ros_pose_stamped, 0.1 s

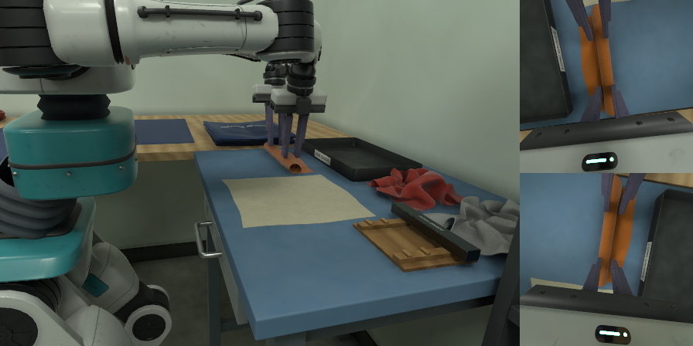R 518 91 861, 1 21 -98, 100 -5 0, 23. L 524 220 860, -1 -21 -98, -100 5 0, 23. Base. Camera 163 -715 1087, 30 90 -31, 95 -31 3
right_pose: {position: {x: 0.5178, y: 0.0908, z: 0.8609}, orientation: {x: -0.721, y: -0.684, z: -0.077, w: 0.073}}
right_gripper: {position: 0.0226}
left_pose: {position: {x: 0.5243, y: 0.2199, z: 0.8599}, orientation: {x: 0.684, y: -0.722, z: 0.071, w: 0.076}}
left_gripper: {position: 0.0226}
base: {forward: 0.0000, left: 0.0000, turn_left: 0.000}

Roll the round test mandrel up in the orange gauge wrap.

right_pose: {position: {x: 0.5281, y: 0.0904, z: 0.8593}, orientation: {x: -0.721, y: -0.685, z: -0.078, w: 0.071}}
right_gripper: {position: 0.0195}
left_pose: {position: {x: 0.5347, y: 0.2193, z: 0.8588}, orientation: {x: 0.684, y: -0.722, z: 0.072, w: 0.075}}
left_gripper: {position: 0.0225}
